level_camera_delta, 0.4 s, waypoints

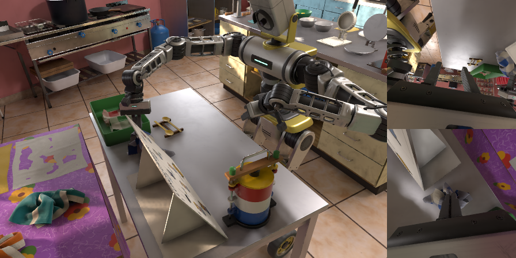R -238 627 928, 2 94 -33, -100 0 -6, 2. L 190 550 901, -26 71 66, -93 0 -37, 48. Base. Camera 757, -2 56 83, 100 4 0

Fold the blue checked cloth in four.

R506476508503499500499 L500500500
